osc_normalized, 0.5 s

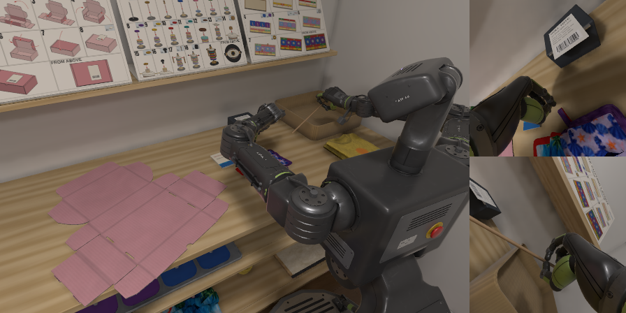R 665 -317 919, 74 -13 -66, 64 43 64, 0, tips 20 36 107, 21 52 108, 7 45 63, -10 42 56, -22 41 51. L 641 64 788, -4 11 -99, -92 -38 -1, 0, tips 14 -47 119, 25 -48 125, 3 -49 124, -10 -43 57, -22 -42 51. Base. Camera -291 546 1466, 75 -34 -57, -40 -91 2

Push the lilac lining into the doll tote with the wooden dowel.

[0.000, 0.000, 0.000, 0.000, 0.000, 0.000, 1.00, 0.000, 0.000, 0.000, 0.000, 0.000, 0.000, 0.000, 0.000, 0.000, 0.000, 0.000, 0.000, 0.000, 0.000, 0.000, -0.105, -0.037, -0.114, 0.044, 0.010, 0.004, 0.99, 0.015, -0.090, -0.046, -0.020, 0.051, -0.026, -0.001, 0.055, -0.030, 0.001, 0.010, 0.022, 0.005, 0.007, 0.017, 0.000, 0.000, 0.000]
